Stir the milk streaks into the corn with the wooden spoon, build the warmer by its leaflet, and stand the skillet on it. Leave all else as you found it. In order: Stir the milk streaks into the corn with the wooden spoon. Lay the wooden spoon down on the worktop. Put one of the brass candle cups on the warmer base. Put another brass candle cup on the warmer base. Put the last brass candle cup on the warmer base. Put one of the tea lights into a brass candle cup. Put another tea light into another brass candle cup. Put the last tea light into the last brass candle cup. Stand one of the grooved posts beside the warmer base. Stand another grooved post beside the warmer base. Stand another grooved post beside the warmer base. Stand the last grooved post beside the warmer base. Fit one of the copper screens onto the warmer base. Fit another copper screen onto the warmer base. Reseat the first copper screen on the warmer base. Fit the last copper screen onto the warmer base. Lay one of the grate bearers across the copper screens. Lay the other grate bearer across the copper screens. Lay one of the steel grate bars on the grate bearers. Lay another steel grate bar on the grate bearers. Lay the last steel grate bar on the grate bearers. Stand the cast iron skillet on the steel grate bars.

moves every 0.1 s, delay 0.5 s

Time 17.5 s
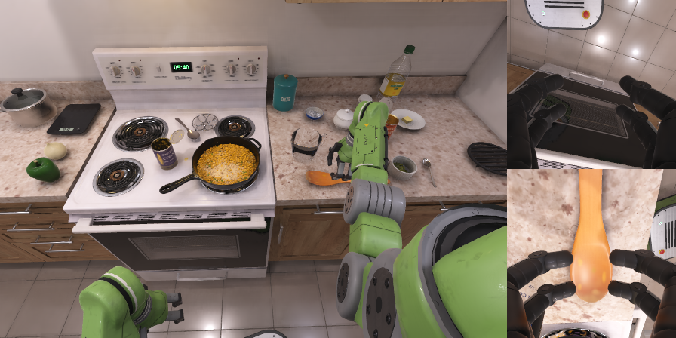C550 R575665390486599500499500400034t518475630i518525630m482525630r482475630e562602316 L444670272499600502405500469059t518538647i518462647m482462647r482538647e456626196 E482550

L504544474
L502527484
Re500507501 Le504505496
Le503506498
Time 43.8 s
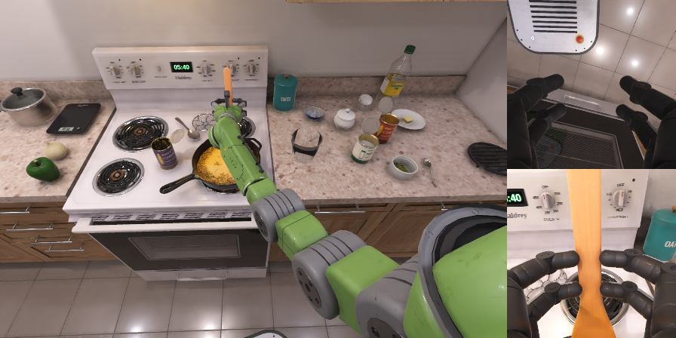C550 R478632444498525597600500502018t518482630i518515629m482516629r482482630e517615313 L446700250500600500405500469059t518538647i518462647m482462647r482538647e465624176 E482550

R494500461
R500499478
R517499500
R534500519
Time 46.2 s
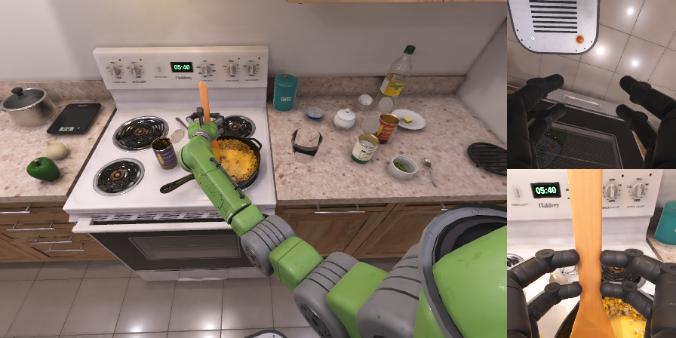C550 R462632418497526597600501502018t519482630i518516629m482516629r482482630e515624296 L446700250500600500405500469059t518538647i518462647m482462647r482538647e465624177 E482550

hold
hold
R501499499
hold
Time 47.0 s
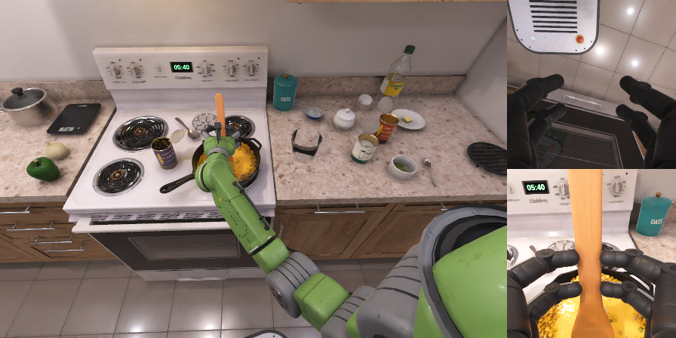C550 R476632407498525597600501502018t519482630i518516629m482516629r482482630e524631287 L446700250500600500405500469059t518538647i518462647m482462647r482538647e465623177 E482550

R492500552
R499499555
R505499552
R511498544
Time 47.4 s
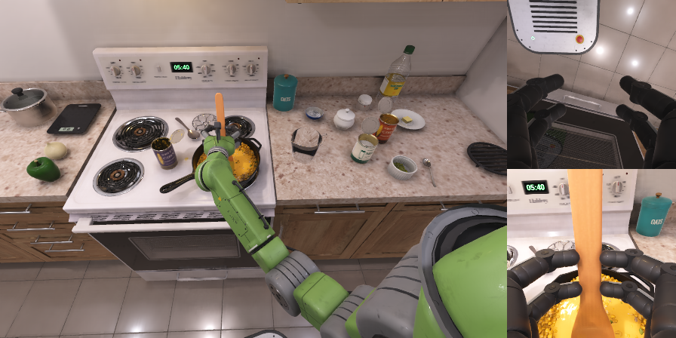C550 R473631412498525597600501502018t519482630i518516629m482516629r482482630e519628294 L445700251500600500405500469059t518538647i518462647m482462647r482538647e465623178 E482550

R512498533i500476483r500527481
R493499512
R471499491
R463499471
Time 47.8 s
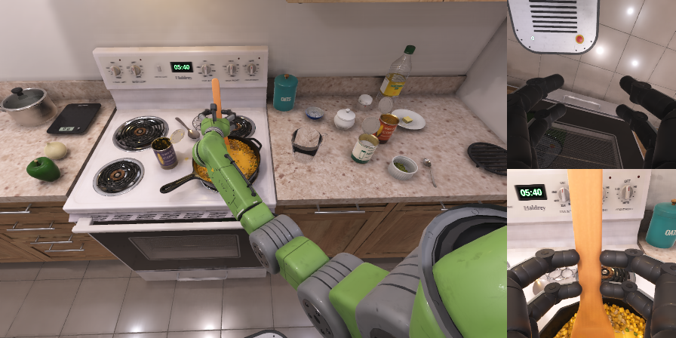C550 R471632434499525597600500501018t519482630i518516629m482516629r482482630e513616311 L446700250500600500405500469059t518538647i518462647m482462647r482538647e465623177 E482550

R468499459
R482499451
R496498448
R511499448
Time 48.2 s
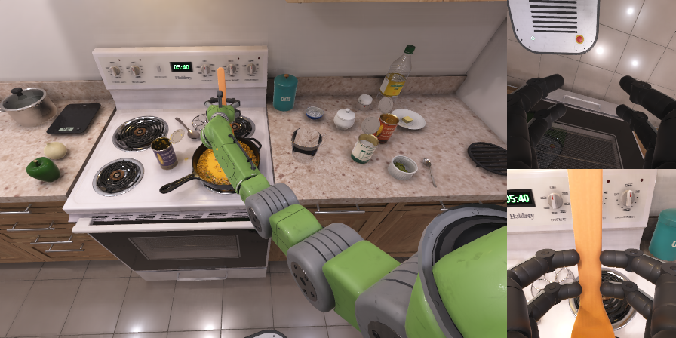C550 R470632445498525597600500502018t519482630i518516629m482516629r482482630e509609317 L446700250500600500405500469059t518538647i518462647m482462647r482538647e465623176 E482550

R523499452
R535500463
R543500474
R548500492
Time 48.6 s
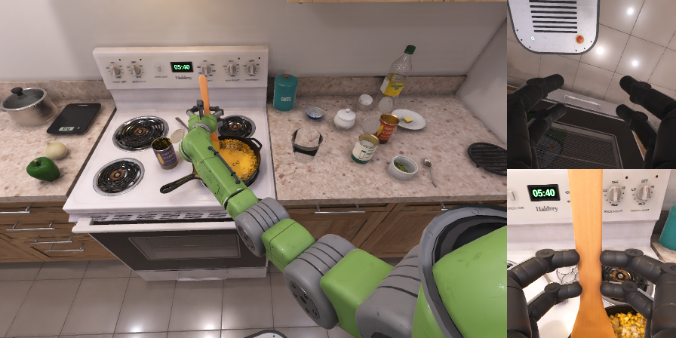C550 R459632427498526597600500502018t520482630i518516629m482516629r482482630e510619304 L446700250500600500405500469059t518538647i518462647m482462647r482538647e466623177 E482550

R549500509
R542499527
R531499539
R518499548
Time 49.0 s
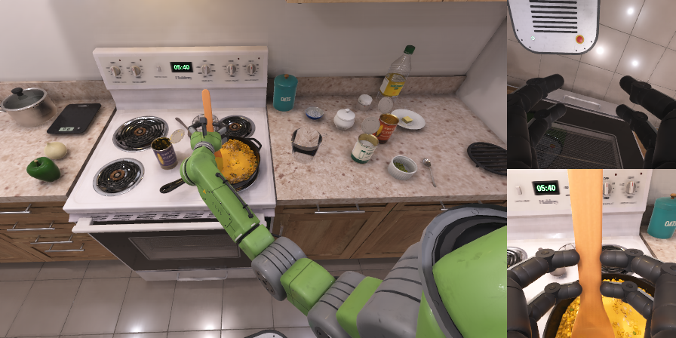C550 R469632409497526597600501503018t520482630i518516629m482516629r482482630e521630289 L446700251500600500405500469059t518538647i518462647m482462647r482538647e465623177 E482550

R507500551
R493499551
R481498547
R469497537
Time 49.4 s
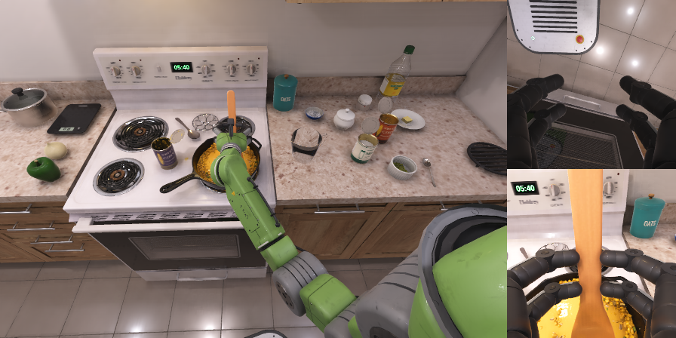C550 R487632416498525597600501502018t520482630i518516629m482516629r482482630e527630292 L446700251500600500405500469059t518538647i518462647m482462647r482538647e465623178 E482550

R463498524
R478498501
R498499480
R510500461
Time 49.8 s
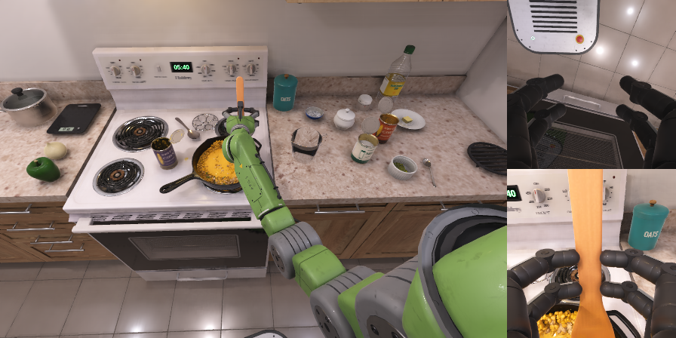C550 R488632437498525597600500502018t520482630i518516629m482516629r482482630e521620309 L446700250500600500405500469059t518538647i518462647m482462647r482538647e465623177 E482550

R510497450e515535459 Le500499501
R506498444
R500499444
R492500447
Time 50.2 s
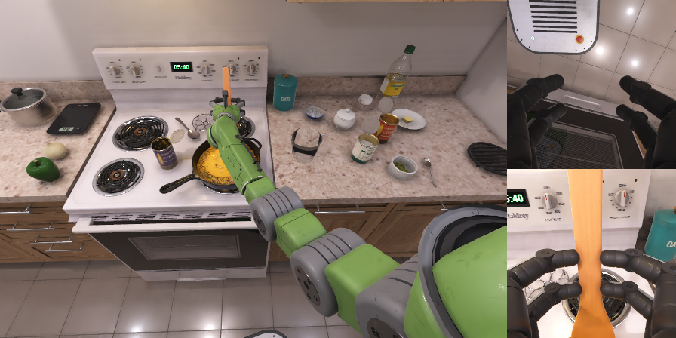C550 R478632443498526597600500502018t520482630i518516630m482516630r482482630e517615313 L446700250500600500405500469059t518538647i518462647m482462647r482538647e466623176 E482550

R489500454
R502499474
R519499497
R531499519
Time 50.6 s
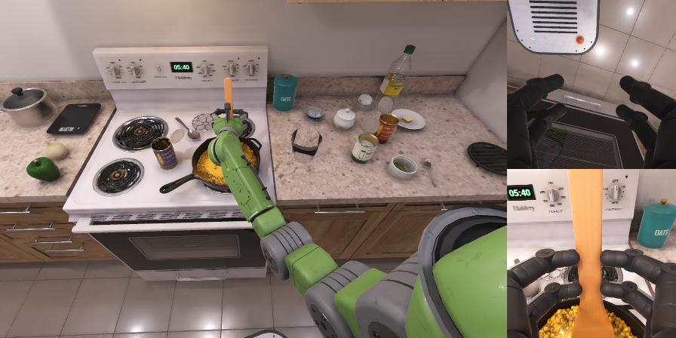C550 R481632423497526597600501502018t520482630i518516630m482516630r482482630e522629295 L446700250500600500405500469059t518538647i518462647m482462647r482538647e465623177 E482550

R534500533
R526500543
R514500548
R500498551
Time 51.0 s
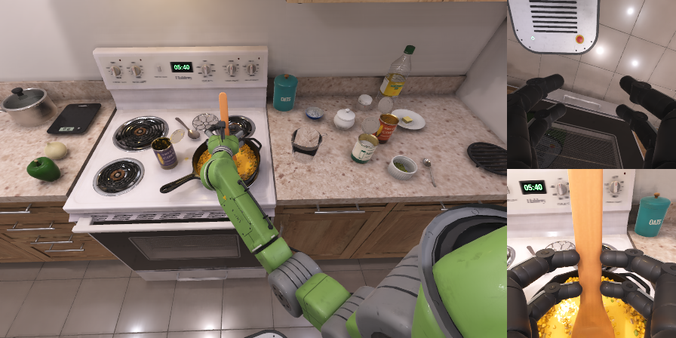C550 R481632408498525597600500502018t520482630i518516630m482516630r482482630e527632286 L446700251500600500405500469059t518538647i518462647m482462647r482538647e465623178 E482550

R487499549t499515490i501476483m501476483r501527481
R473498542
R466498532
R475498517i501476483m501476484r501526482
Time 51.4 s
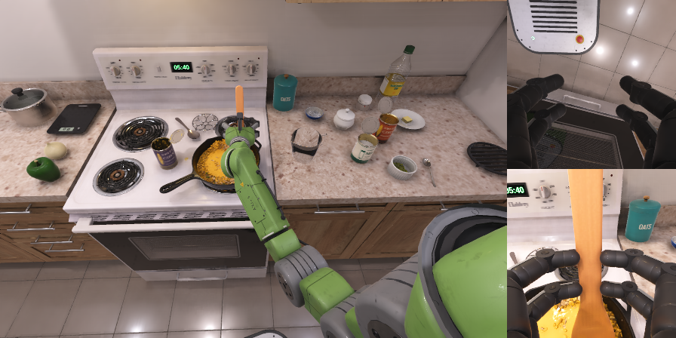C550 R492632423498525597600501502018t520482630i518516630m482516630r482482630e527628297 L445700250500600500405500469059t518538647i518462647m482462647r482538647e465623177 E482550

Ri501476483m501475484r501526482
R498499499i501476482m501475483r501526482
Ri501476482m501475483r501526482
Ri501476482m501475483r501526482
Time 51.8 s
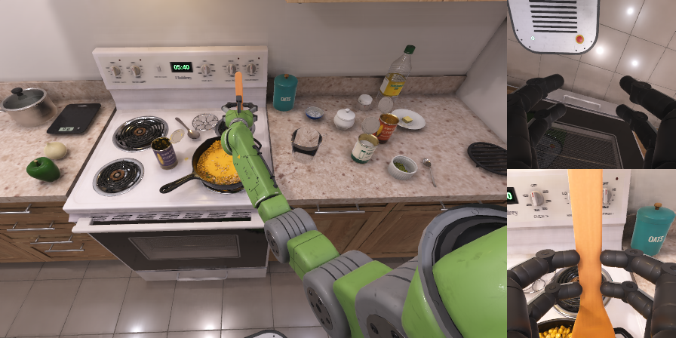C550 R485632443498525597600500501018t519482630i518516630m482516630r482482629e518616314 L446700250500600500405500469059t518538647i518462647m482462647r482538647e465623177 E482550

Ri501476482m501475483r501526482
Ri501476482m501475483r501526482
Ri501476482m501475483r501526483
R499499499i501476482m501475483r501526483
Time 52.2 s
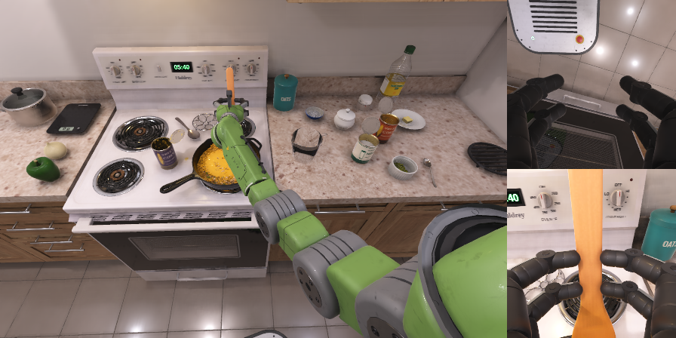C550 R481632446498526597600500502018t519482629i518516630m482517630r482483629e517613316 L446700250500600500405500469059t518538647i518462647m482462647r482538647e465623177 E482550

Ri501476482m501475483r501526483
Rt499515491i501476482m501475483r501526483
R501499499i501476482m501475483r501526483
Ri501476481m501475482r501526482
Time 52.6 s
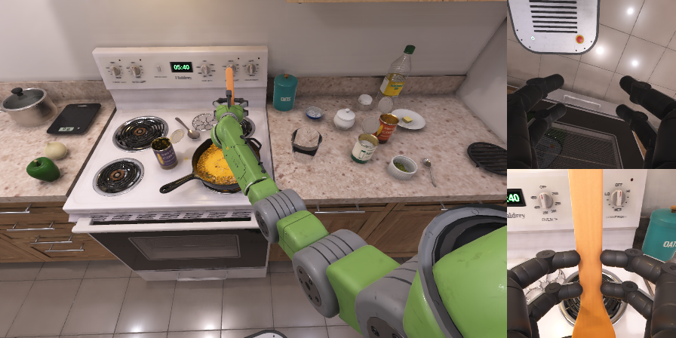C550 R481632446498526597600500502018t519482629i518516630m482517630r482483629e517613316 L446700250500600500405500469059t518538647i518462647m482462647r482538647e465623177 E482550

R501499499500500500500i501476482m501475483r501526483
Ri501476482m501475483r501526483
Rt501515492i501476482m501475482r501525483
Ri501476482m501475482r501525483
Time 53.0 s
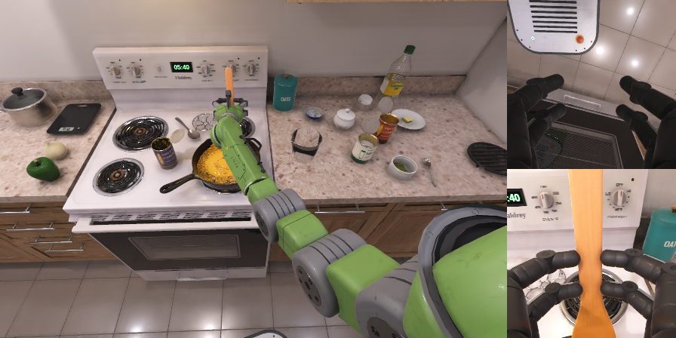C550 R480632446498526597600500502018t518482629i518516630m482517630r482483629e516613317 L446700250500600500405500469059t518538647i518462647m482462647r482538647e465623177 E482550

hold
Ri501476481m501475482r501526483
hold
hold
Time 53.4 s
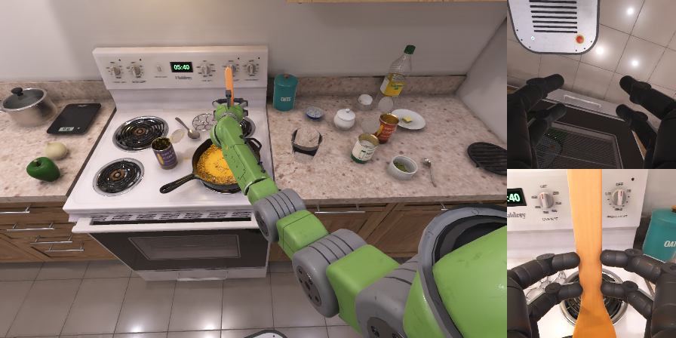C550 R480632446498526597600500502018t517482629i518516630m482517630r482483629e516613317 L446700250500600500405500469059t518538647i518462647m482462647r482538647e465623177 E482550

hold
hold
hold
hold
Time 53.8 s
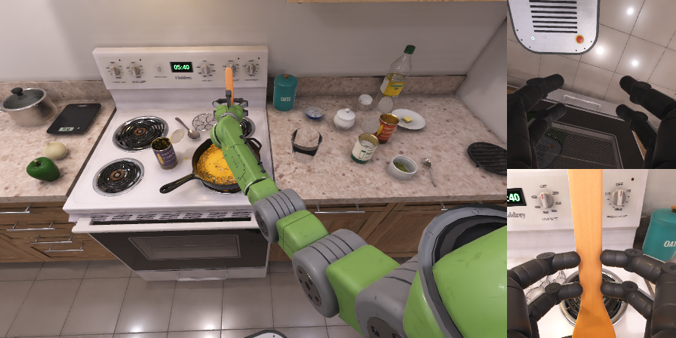C550 R480632446498526597600500502018t518482630i518516630m482517630r482483629e516613316 L446700250500600500405500469059t518538647i518462647m482462647r482538647e465623177 E482550

hold
hold
Ri501475481m501475482r501525484
hold
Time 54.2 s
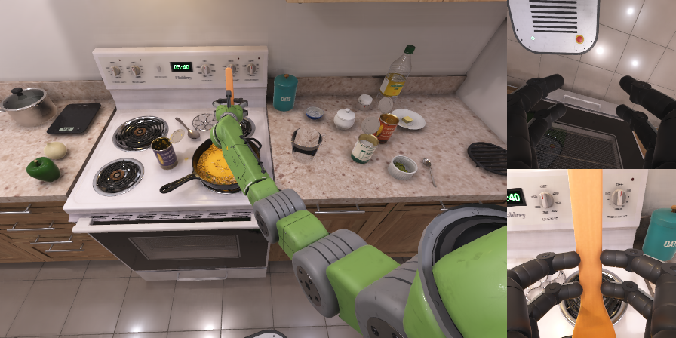C550 R480632446498526597600500502018t518482630i518516630m482517630r482483629e516613317 L446700250500600500405500469059t518538647i518462647m482462647r482538647e465623177 E482550

hold
hold
hold
hold
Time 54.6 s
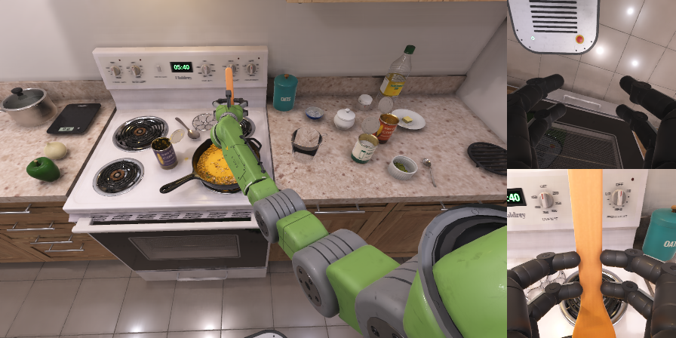C550 R480632446498526597600500502018t518482630i518516630m482517630r482483629e516613317 L446700250500600500405500469059t518538647i518462647m482462647r482538647e465623177 E482550

hold
hold
hold
hold
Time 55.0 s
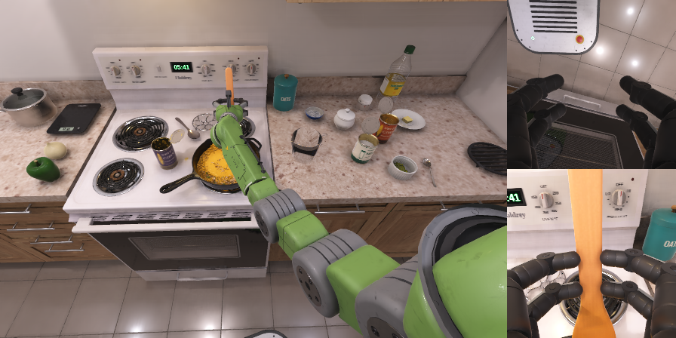C550 R480632446498526597600500502018t518482630i518516630m482517630r482483629e516613316 L446700250500600500405500469059t518538647i518462647m482462647r482538647e465623177 E482550

hold
hold
hold
hold
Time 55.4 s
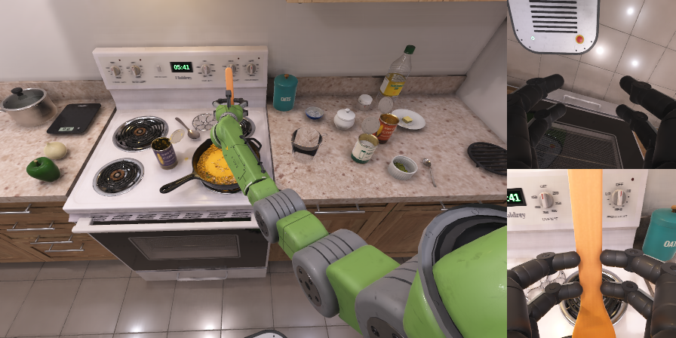C550 R480632446498526597600500502018t518482630i518516630m482517630r482483629e516613317 L446700250500600500405500469059t518538647i518462647m482462647r482538647e465623177 E482550

hold
hold
hold
hold
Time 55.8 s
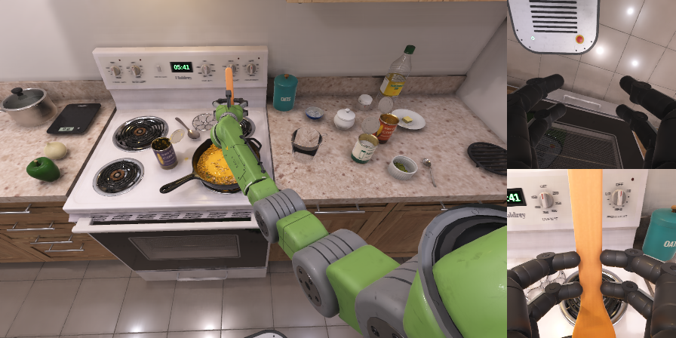C550 R480632446498526597600500502018t518482630i518516630m482517630r482483629e516613317 L446700250500600500405500469059t518538647i518462647m482462647r482538647e465623177 E482550

hold
hold
hold
hold
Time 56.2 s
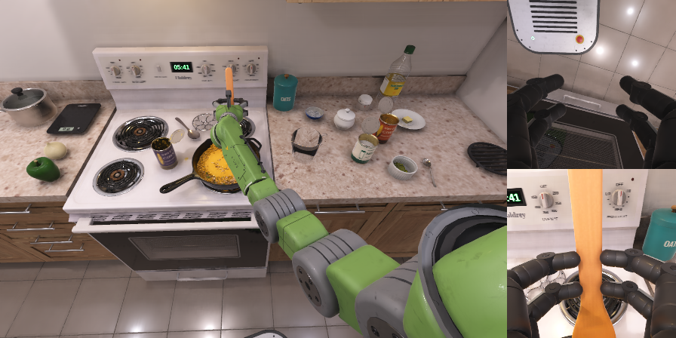C550 R480632446498526597600500502018t518482630i518516630m482517630r482483629e516613316 L446700250500600500405500469059t518538647i518462647m482462647r482538647e465623177 E482550

hold
hold
Ri500475480m500475481r500525485
hold
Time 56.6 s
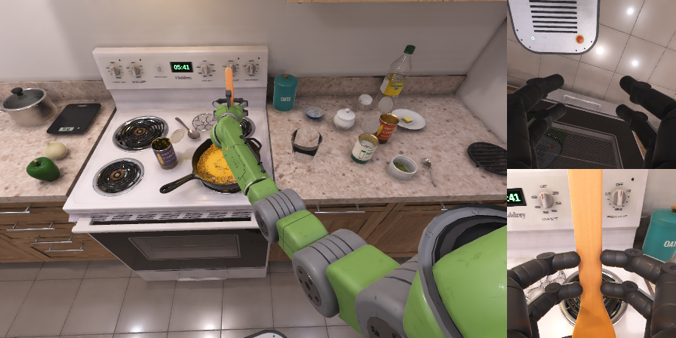C550 R480632446498526597600500502018t518482630i518516630m482517630r482483629e516613316 L446700250500600500405500469059t518538647i518462647m482462647r482538647e465623177 E482550

hold
hold
hold
hold
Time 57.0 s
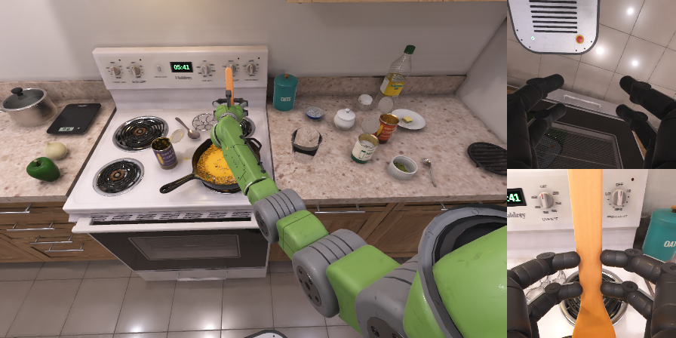C550 R480632446498526597600500502018t518482630i518516630m482517630r482483629e516613316 L446700250500600500405500469059t518538647i518462647m482462647r482538647e465623177 E482550

hold
hold
hold
hold
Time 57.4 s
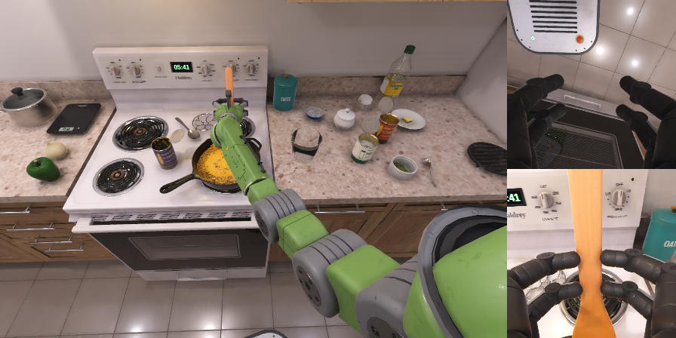C550 R480632446498526597600500502018t518482630i518516630m482516630r482483629e516613316 L446700250500600500405500469059t518538647i518462647m482462647r482538647e465623177 E482550

hold
hold
hold
hold
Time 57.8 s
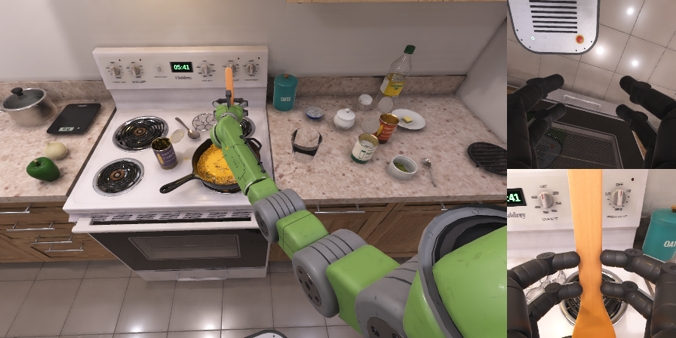C550 R480632446498526597600500502018t518482630i518516630m482516630r482483629e516613317 L446700250500600500405500469059t518538647i518462647m482462647r482538647e465623177 E482550

hold
hold
hold
R480498497
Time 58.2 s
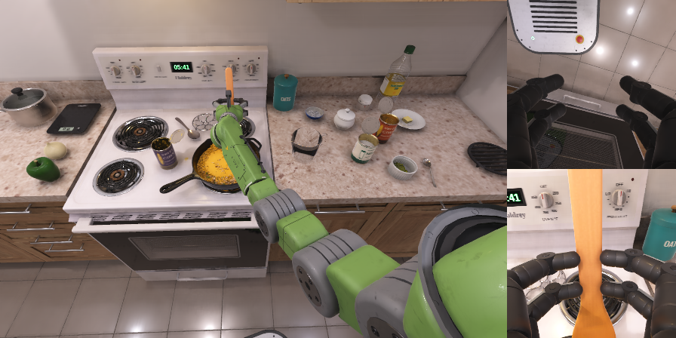C550 R480632446498526597600500502018t518482630i518516630m482516630r482483629e516613316 L446700250500600500405500469059t518538647i518462647m482462647r482538647e465623177 E482550

R461498494
R457498482
R463499468
R475499456
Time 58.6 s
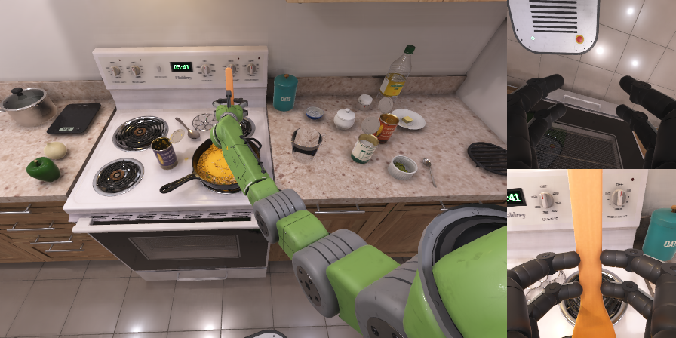C550 R480632446498526597600500502018t518482630i518516630m482516630r482483629e516613316 L446700250500600500405500469059t518538647i518462647m482462647r482538647e465623177 E482550

R488498449
R501499447
R510498449
R521499453
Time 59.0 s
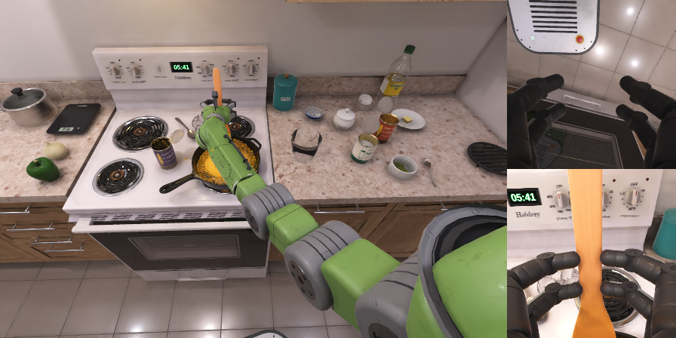C550 R466632441498526597600500502018t518482630i518516630m482516630r482483629e508612314 L446700250500600500405500469059t518538647i518462647m482462647r482538647e465623177 E482550

R529500460
R532500473
R528499489
R511500513
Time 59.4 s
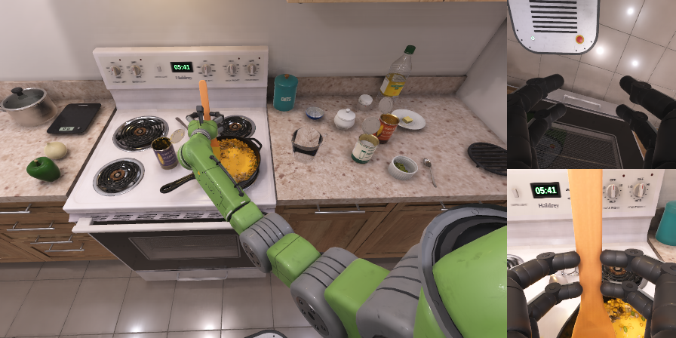C550 R461632420498526597600501502018t518482630i518516630m482516630r482483629e513624298 L446700250500600500405500469059t518538647i518462647m482462647r482538647e465623177 E482550

R494500535
R489499549
R493499553t501514492i500475479m500474480r500525486
R498499554
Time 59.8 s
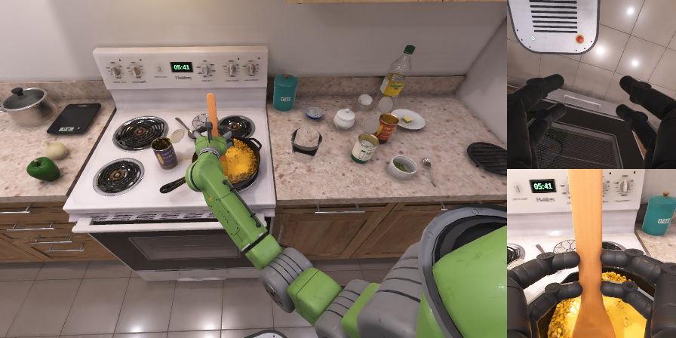C550 R472631405497526597600501503018t518482630i518516630m482516630r482483629e523631287 L446700251500600500405500469059t518538647i518462647m482462647r482538647e465623178 E482550

R504498552
R512497547
R514498539
R497499519
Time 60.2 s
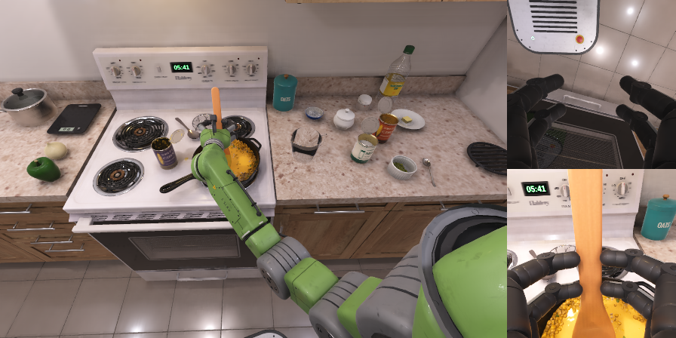C550 R471632421498526597600500502018t518482630i518516630m482516630r482483629e516624301 L446700251500600500405500469059t518538647i518462647m482462647r482538647e465623177 E482550

R476499496
R466499476
R467498464
R477499454
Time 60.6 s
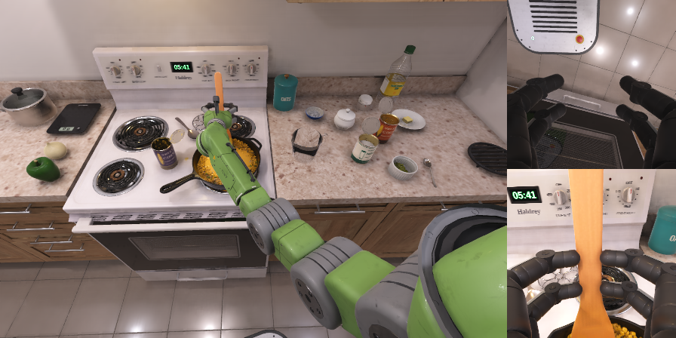C550 R473632442499525597600500501018t519482630i518516630m482516630r482482630e513611316 L446700250500600500405500469059t518538647i518462647m482462647r482538647e465623177 E482550

R490498449
R504499448
R514499451e520532462
R526500456e525530464
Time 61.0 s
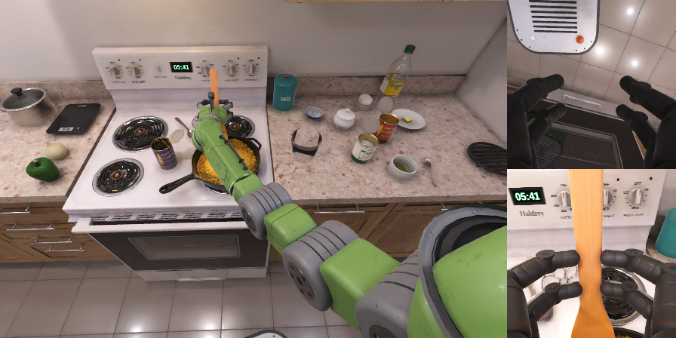C550 R463632439498526597600500502018t519482630i518516630m482516630r482482630e507611313 L446700250500600500405500469059t518538647i518462647m482462647r482538647e465623177 E482550

R535500463e529525466
R543499477e530518473
R548500493e527513482
R546500513
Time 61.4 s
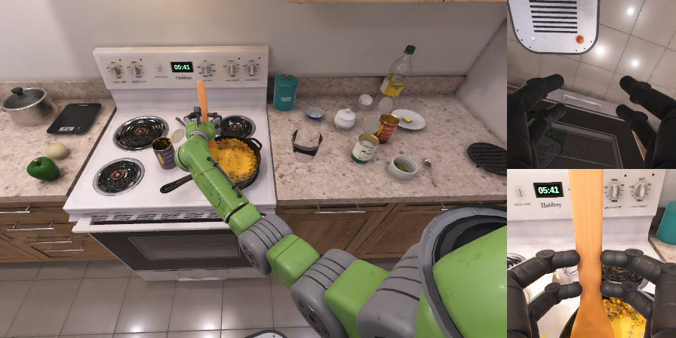C550 R460631418497526597600500502018t519482630i518516630m482516630r482482630e513625297 L446700250500600500405500469059t518538647i518462647m482462647r482538647e465623177 E482550

R539500529
R529499541
R519499547
R507499550
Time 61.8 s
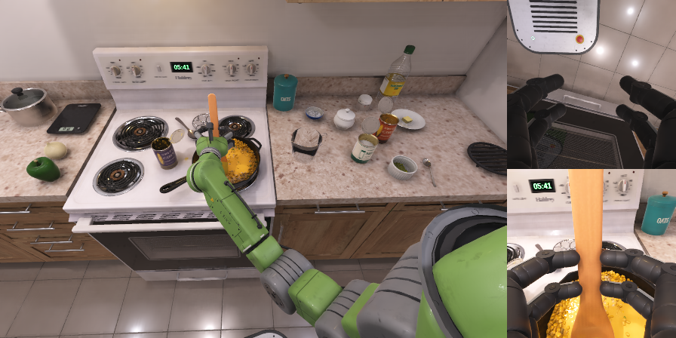C550 R475631405497526597600501503018t519482630i518516630m482516630r482482630e525633286 L446700251500600500405500469059t518538647i518462647m482462647r482538647e465623178 E482550

R496499550
R484498547
R475498541
R467498528
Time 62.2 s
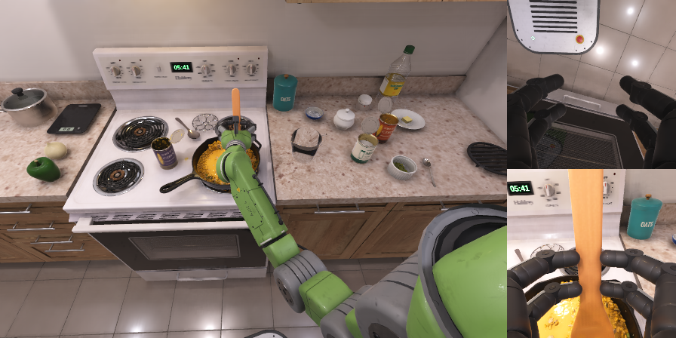C550 R490632419498526597600501502018t519482630i518516630m482516630r482482630e527630294 L446700251500600500405500469059t518538647i518462647m482462647r482538647e465623177 E482550

R467498513
R485499489
R507499468
R513500454
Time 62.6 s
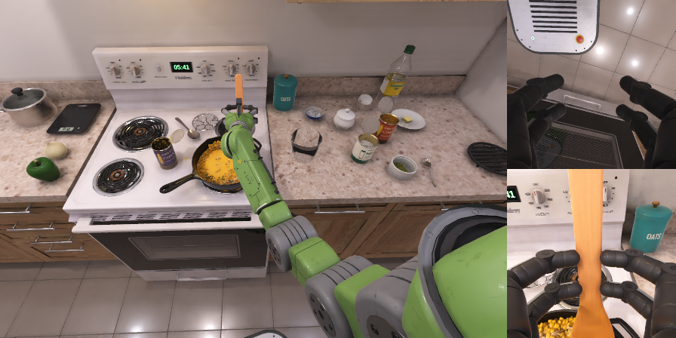C550 R487632440498526597600500502018t519482630i518516630m482516630r482482630e520619312 L446700250500600500405500469059t518538647i518462647m482462647r482538647e465623177 E482550

R510497451
R505498468
R501499489i500475480m500475480r500526484
hold
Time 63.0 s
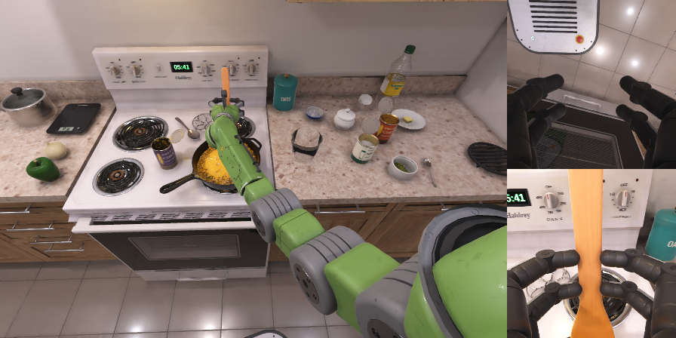C550 R478632442498526597600500502018t519482630i518516629m482516630r482482630e518618311 L446700250500600500405500469059t518538647i518462647m482462647r482538647e466623176 E482550

hold
hold
hold
R502498497
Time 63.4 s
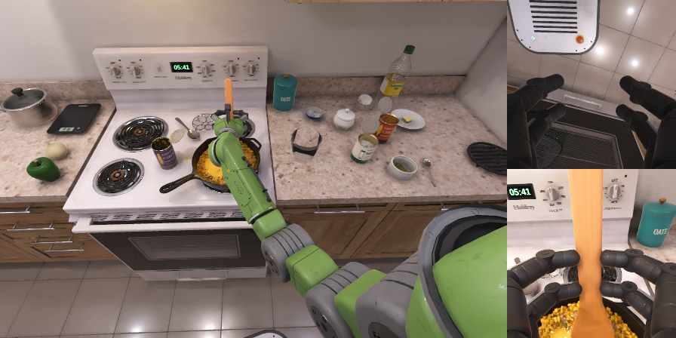C550 R481631427498526597600501502018t519482630i518516629m482516630r482482630e521626301 L445700251500600500405500469059t518538647i518462647m482462647r482538647e464623178 E482550

R502498497
hold
hold
hold
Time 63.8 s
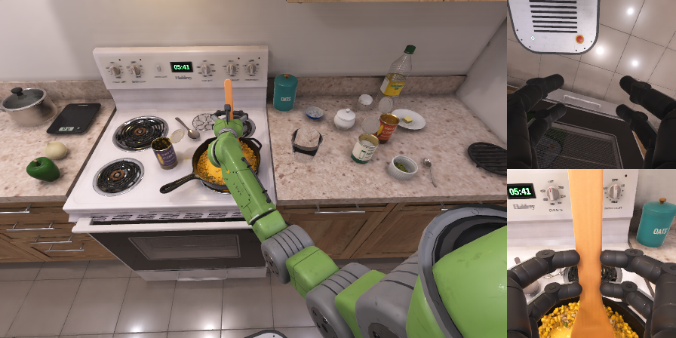C550 R481632427498526597600500502018t519482630i518516629m482516630r482482630e521626300 L446700250500600500405500469059t518538647i518462647m482462647r482538647e465623177 E482550

hold
R501499498
hold
hold
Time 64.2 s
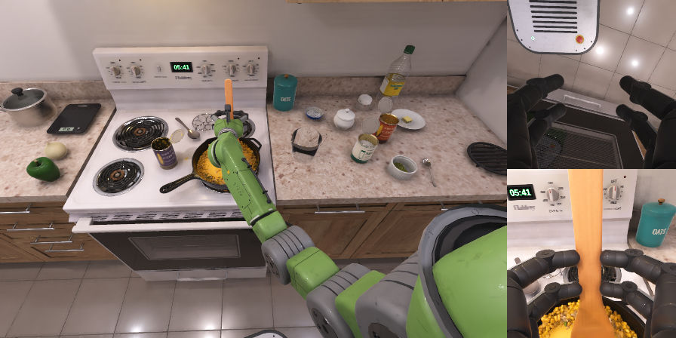C550 R481631427498526597600500502018t519482630i518516629m482516630r482482630e521626300 L446700250500600500405500469059t518538647i518462647m482462647r482538647e465623177 E482550

hold
hold
hold
hold
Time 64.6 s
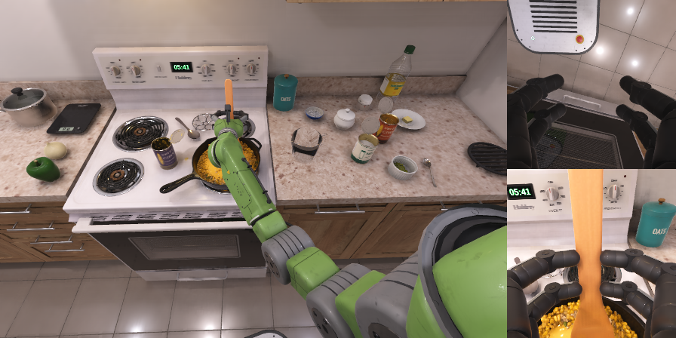C550 R481631426498526597600500502018t519482630i518516629m482516630r482482630e521626300 L446700250500600500405500469059t518538647i518462647m482462647r482538647e465623177 E482550

hold
Ri501476481r501526484
hold
hold
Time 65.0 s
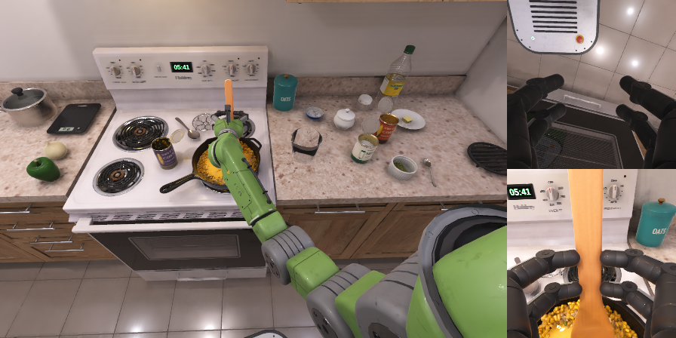C550 R481631426498526597600500502018t519482630i518516629m482516630r482482630e521626300 L446700250500600500405500469059t518538647i518462647m482462647r482538647e465623177 E482550

hold
hold
hold
R501485499
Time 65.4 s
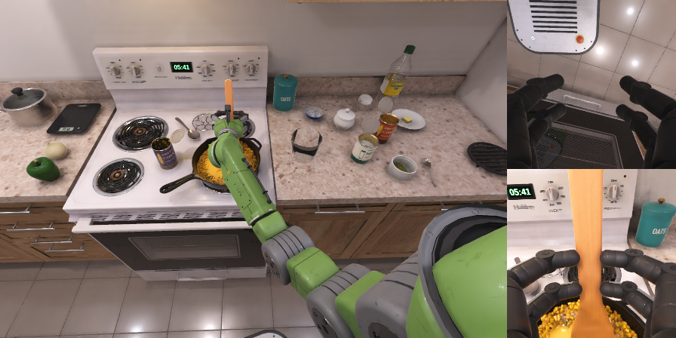C550 R481631426498526597600500502018t519482630i518516629m482516630r482482630e521626300 L446700250500600500405500469059t518538647i518462647m482462647r482538647e465623177 E482550

R501472499
R501466499
R503469499498501500500
R513477500492505500500
